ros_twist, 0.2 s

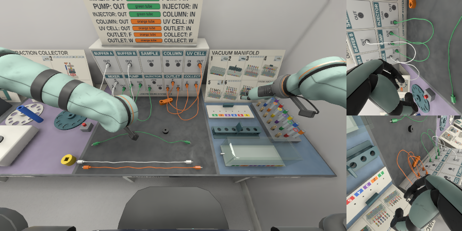R 463 -317 1079, 59 -42 -68, 26 91 -33, 14, tips 14 21 91, 14 58 92, 6 36 62. L 378 240 1040, -6 71 -70, -99 4 13, 14, tips 14 -21 90, 14 -58 92, 5 -37 62. Base. Head 0 46. Camera 123 -1 1391, 62 0 -78, 0 -100 0

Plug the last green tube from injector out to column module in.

right_twist: {linear: {x: -0.027, y: 0.059, z: -0.072}, angular: {x: -0.01, y: 0.18, z: -0.67}}
right_gripper: {position: 0.014}
right_thumb: {thumb_x: 0.000, thumb_y: 0.000, thumb_z: 0.000}
right_index: {index_x: 0.000, index_y: 0.000, index_z: 0.000}
right_middle: {middle_x: 0.000, middle_y: 0.000, middle_z: 0.000}
left_twist: {linear: {x: 0.002, y: 0.024, z: -0.056}, angular: {x: 0.01, y: 0.01, z: 0.15}}
left_gripper: {position: 0.014}
left_thumb: {thumb_x: 0.000, thumb_y: 0.000, thumb_z: 0.000}
left_index: {index_x: 0.000, index_y: 0.000, index_z: 0.000}
left_middle: {middle_x: 0.000, middle_y: 0.000, middle_z: 0.000}
cmd_vel: {linear: {x: 0.000, y: 0.000}, angular: {z: 0.00}}
head: {pan: 0.00, tilt: 0.00}
